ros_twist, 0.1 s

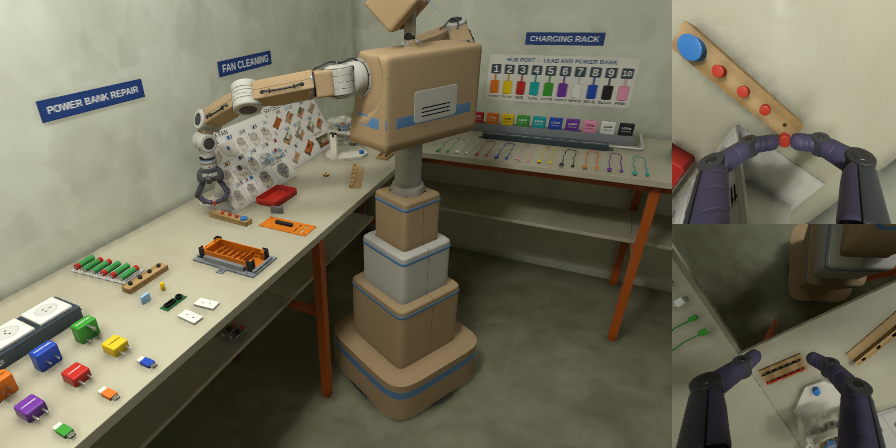R 310 -278 1047, 0 0 -100, 1 100 0, 52, tips 0 -35 146, 0 34 147. L 332 639 898, 0 1 -100, 35 94 1, 10, tips 0 14 129, 0 -12 130. Base. Camera -1205 1113 1587, 75 -48 -46, -56 -83 -4

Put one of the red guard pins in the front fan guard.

right_twist: {linear: {x: 0.000, y: 0.000, z: 0.000}, angular: {x: 0.00, y: 0.00, z: 0.00}}
right_gripper: {position: 0.052}
right_thumb: {thumb_x: 0.000, thumb_y: 0.000, thumb_z: 0.000}
right_index: {index_x: 0.000, index_y: 0.000, index_z: 0.000}
left_twist: {linear: {x: -0.012, y: -0.112, z: 0.147}, angular: {x: 0.00, y: 0.01, z: 0.05}}
left_gripper: {position: 0.000}
left_thumb: {thumb_x: 0.000, thumb_y: 0.000, thumb_z: 0.000}
left_index: {index_x: 0.000, index_y: 0.000, index_z: 0.000}
cmd_vel: {linear: {x: 0.000, y: 0.000}, angular: {z: 0.00}}
